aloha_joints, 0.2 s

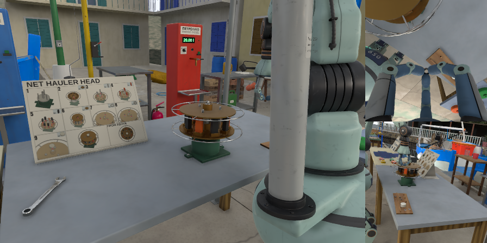R joints 37 2 128 6 45 41, 268 -203 212, 0 0 -100, 14 -99 0, 9, tips 0 -13 131, 12 6 133, -11 6 132. Torso joints 275. Base. Camera -271 539 403, 78 -54 -31, -56 -83 2
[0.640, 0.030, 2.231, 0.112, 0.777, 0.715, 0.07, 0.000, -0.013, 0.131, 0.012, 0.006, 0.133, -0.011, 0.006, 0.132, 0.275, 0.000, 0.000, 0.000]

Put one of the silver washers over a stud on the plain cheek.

[0.492, 0.014, 2.227, 0.105, 0.789, 0.803, 0.00, 0.000, -0.011, 0.130, 0.007, 0.004, 0.131, -0.006, 0.004, 0.129, 0.275, 0.000, 0.000, 0.000]
